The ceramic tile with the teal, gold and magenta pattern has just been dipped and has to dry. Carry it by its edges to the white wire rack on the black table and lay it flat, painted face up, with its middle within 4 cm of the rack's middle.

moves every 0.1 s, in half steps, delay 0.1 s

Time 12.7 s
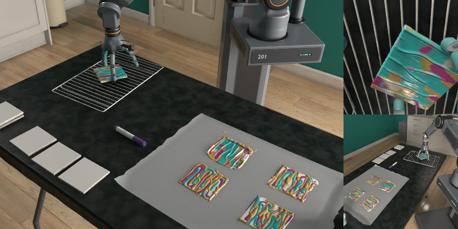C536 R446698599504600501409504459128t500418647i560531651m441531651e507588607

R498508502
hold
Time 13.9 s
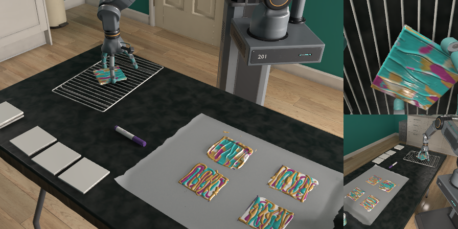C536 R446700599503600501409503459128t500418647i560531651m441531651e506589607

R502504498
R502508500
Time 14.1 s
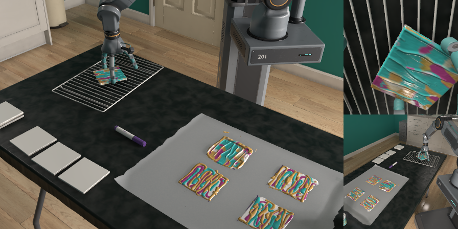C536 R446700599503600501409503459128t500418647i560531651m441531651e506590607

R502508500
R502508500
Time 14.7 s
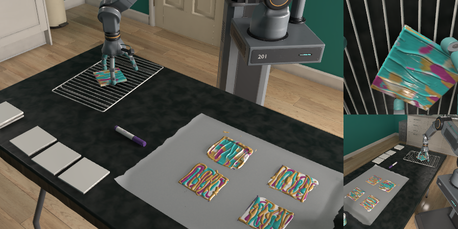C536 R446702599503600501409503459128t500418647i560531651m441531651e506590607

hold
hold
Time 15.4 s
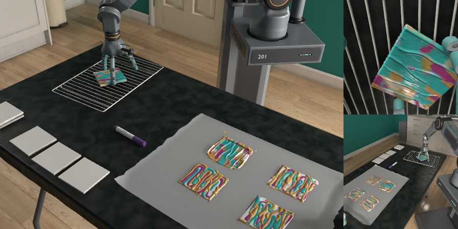C536 R446701599503600501409503459130t500418647i561531652m440530652e506590607

Ri495498502m504499502
Ri499501501m500502500
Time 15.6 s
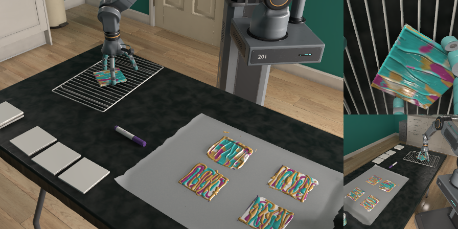C536 R446701599503600501409503459129t500418647i561531653m440530653e506590607

Ri502504499m496506498
hold
Ri514508494m489507496
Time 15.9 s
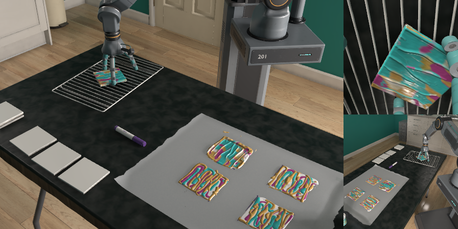C536 R446701599503600501409503459132t500418647i562533652m439533652e506590607

R502500500i511506496m493503498
Rm494503497
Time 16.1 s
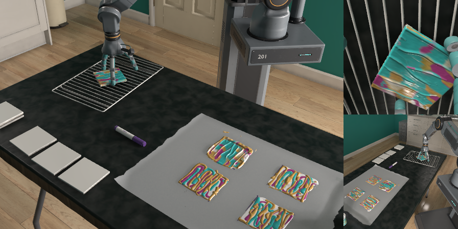C536 R446701599503600501409503459142t500418647i569537650m433537650e506590607

Ri504504497m495504497
Ri504505497
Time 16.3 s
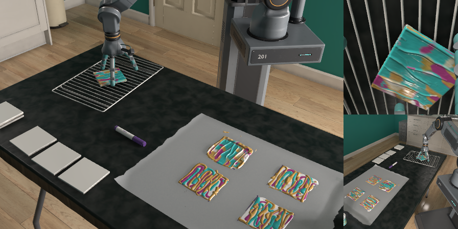C536 R446702599503600501409503459142t500418647i573539648m431538649e506590607

Ri504505497m497503497
R502490498i502502498m497503498
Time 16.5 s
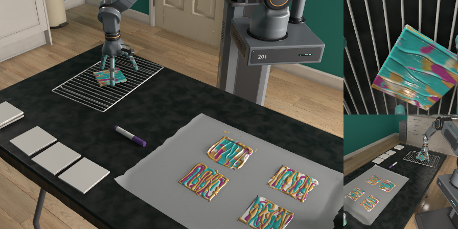C536 R446702599503600501409503459142t500418647i575542646m427541647e506590607

R502474498i502502498m498502498
R506452499i501501499m501500500
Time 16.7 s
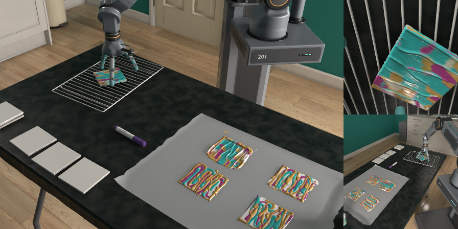C536 R446701599503600501409503459142t500418647i576543645m426542646e506590607

R512430501i498499500m501500500
R524412504i497498501m503499500
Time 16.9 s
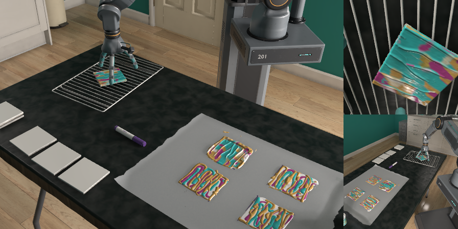C536 R446697599503600501409503459142t500418647i577544644m427542646e508586607

R537396505i497498501m502499500
R551398507i497498501
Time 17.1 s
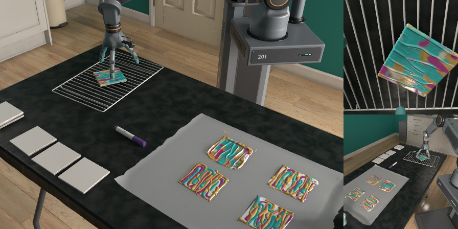C536 R448689599503600501409503459142t500418647i574543645m428542646e511578607

R557414507i497499501
R549440505
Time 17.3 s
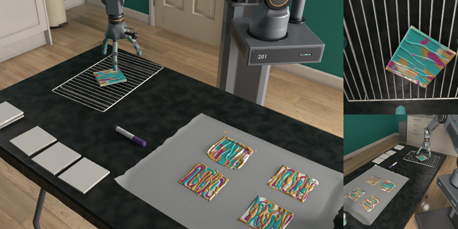C536 R452681600502600501409503459142t500418647i573542646m429541646e516570608

hold
R512486501
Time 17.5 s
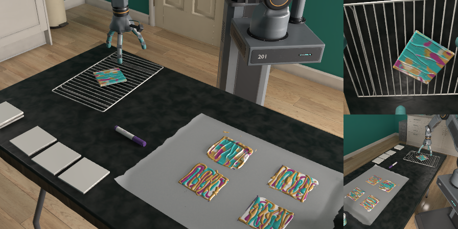C536 R456676600502600501409503459142t500418647i571541646m429541646e518566608

R504496500
hold
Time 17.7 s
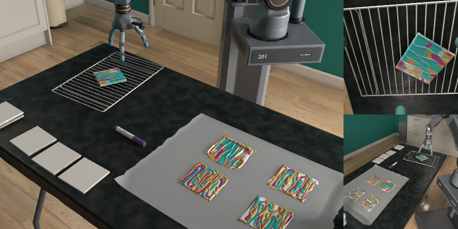C536 R457675600503600501409503459142t500418647i571541646m429541646e518566608

hold
hold
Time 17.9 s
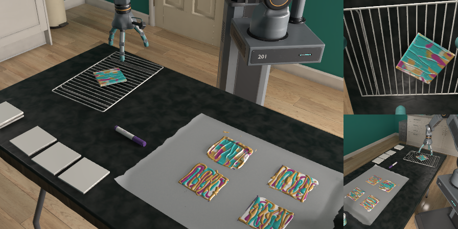C536 R457675600503600501409503459142t500418647i571541646m429541646e518566608

hold
hold
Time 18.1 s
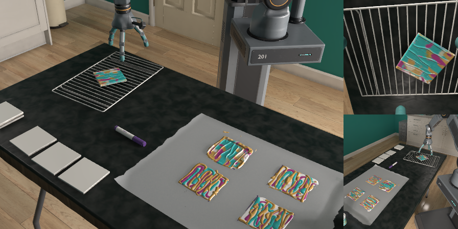C536 R457675600503600501409503459142t500418647i571541646m429541646e518566608

hold
hold
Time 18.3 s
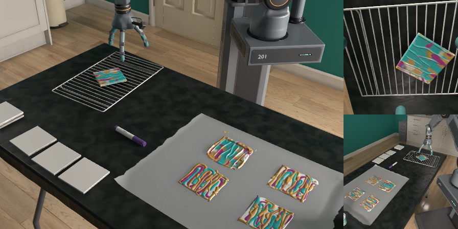C536 R457675600503600501409503459142t500418647i571541646m429541646e518566608

hold
hold
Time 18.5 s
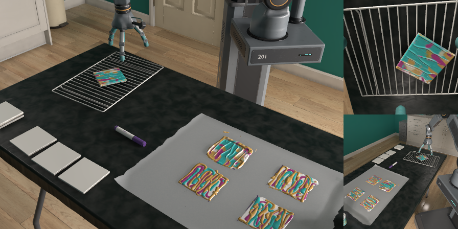C536 R457675600503600501409503459142t500418647i571541646m429541646e518566608

done
